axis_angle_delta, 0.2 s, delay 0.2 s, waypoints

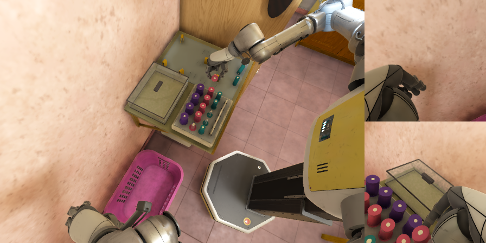R 448 -309 189, -14 15 -98, 98 18 -11, 13, tips 15 31 134, 17 71 135, 7 48 68, -11 47 60. L 579 344 380, 0 0 -100, -100 0 0, 104, tips 9 10 133, 25 -112 135, 6 -113 135, -11 -113 131. Base. Camera 426 245 950, 10 -36 -93, -93 -35 3

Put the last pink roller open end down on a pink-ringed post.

right position: 1.1 9.7 0.8; rotation: 0.96 0.14 0.26 16.7; gripper: 0.0; thumb: 0.1 1.5 -0.4; index: 0.2 -1.4 -0.4; middle: 0.0 -0.1 0.1; ring: 0.0 -0.1 0.0
left position: 0.0 0.0 0.0; rotation: -0.74 -0.67 -0.04 0.1
base: 0.0 0.1 0.0
